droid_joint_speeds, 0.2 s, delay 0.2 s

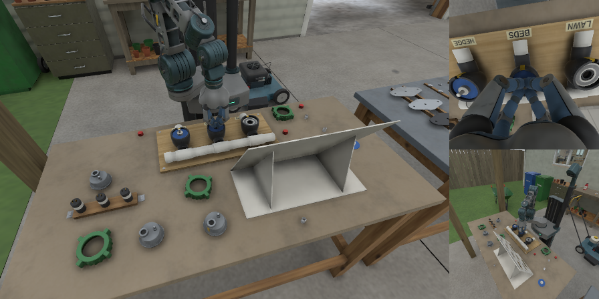R joints 51 -76 -13 140 0 53 -12, 370 -29 95, 0 0 -100, 79 61 0, 3, tips 0 -10 157, 12 0 157, 0 12 158, -10 0 157. Torso joints 585. Base. Camera 1035 -173 647, -67 18 -72, 27 96 -1

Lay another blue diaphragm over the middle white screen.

[0.00, 0.00, -0.02, -0.02, 0.00, 0.05, 0.00, 0.93, 0.000, -0.025, 0.002, 0.028, -0.003, 0.006, 0.000, 0.031, 0.006, -0.029, -0.003, 0.006, 0.000, 0.000, 0.000, 0.00]
